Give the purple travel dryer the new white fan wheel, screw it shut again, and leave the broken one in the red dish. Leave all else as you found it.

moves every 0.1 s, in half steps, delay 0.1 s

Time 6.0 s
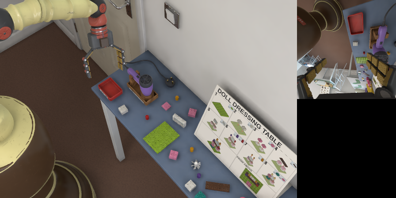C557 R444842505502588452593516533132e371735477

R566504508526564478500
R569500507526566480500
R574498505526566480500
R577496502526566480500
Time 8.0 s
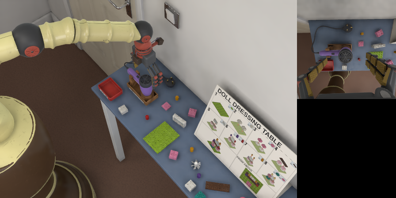C557 R481856509500600500564500423120e392746470

R496520500500498500460
R496504498500500500500
hold
R496494498501500498460
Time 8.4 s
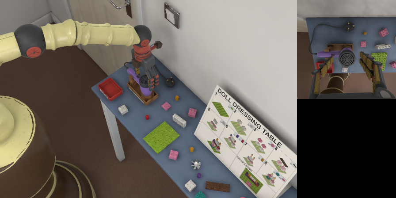C557 R481859509500600500565500424084e393747470

R498496499500500500460
R498496499500500500460
R498498499500500500460
R496496500502500501460
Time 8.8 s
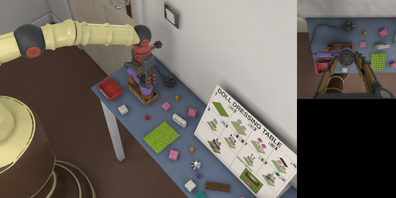C557 R481859509500600500565500424057e393747470

R496498500502500501490
R496498500500500500490
R496498500500500500490
hold
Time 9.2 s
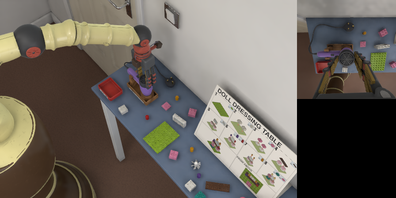C557 R481859508500600500565500424056e393747470

hold
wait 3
R496498500500456500500
R496498500500412500500
R496498500499392502500
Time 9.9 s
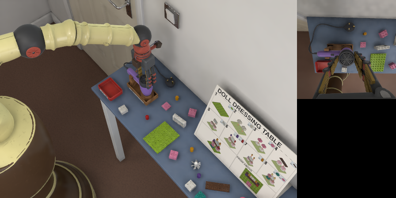C557 R481859509500600500579500438056e393747470

R496498500499392502500
R496498500499392502500
R496498500500392500500
R494498500500392500500
